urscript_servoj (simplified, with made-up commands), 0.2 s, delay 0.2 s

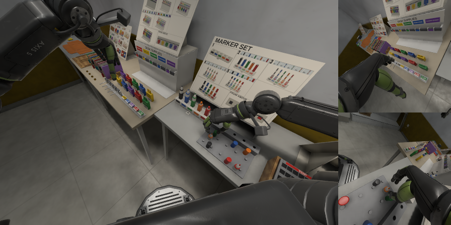R joints 106 93 -114 131 101 -51 -29, 324 -275 81, 0 0 -100, 50 87 0, 29, tips 15 25 124, 23 69 125, 7 69 125, -10 41 66, -21 39 59. L joints 100 28 -70 90 -114 96 -123, 555 98 300, 0 0 -100, -100 0 0, 96, tips 15 12 123, 21 -106 124, 4 -106 125, -13 -107 122, -28 -104 102. Torso joints 378. Base. Camera 98 -18 523, 64 -14 -75, -21 -98 0
right: servoj([1.8534, 1.6257, -1.9965, 2.2849, 1.7591, -0.8866, -0.4977])
right: rq_move(178)
right: set_thumb([0.015, 0.025, 0.124])
right: set_index([0.023, 0.069, 0.125])
right: set_middle([0.007, 0.069, 0.125])
right: set_ring([-0.010, 0.041, 0.066])
right: set_little([-0.021, 0.039, 0.059])
left: servoj([1.7412, 0.4803, -1.2157, 1.5738, -1.9910, 1.6841, -2.1481])
left: rq_move(0)
left: set_thumb([0.015, 0.012, 0.123])
left: set_index([0.021, -0.106, 0.124])
left: set_middle([0.004, -0.106, 0.125])
left: set_ring([-0.013, -0.107, 0.122])
left: set_little([-0.028, -0.104, 0.102])
set_torso([0.378])
set_base([0.000, 0.000, 0.0000])

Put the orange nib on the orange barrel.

right: servoj([1.7577, 1.5994, -2.0619, 2.2541, 1.6923, -0.7546, -0.5376])
right: rq_move(183)
right: set_thumb([0.015, 0.027, 0.124])
right: set_index([0.023, 0.067, 0.125])
right: set_middle([0.007, 0.067, 0.125])
right: set_ring([-0.010, 0.041, 0.067])
set_base([0.000, 0.000, -0.0002])
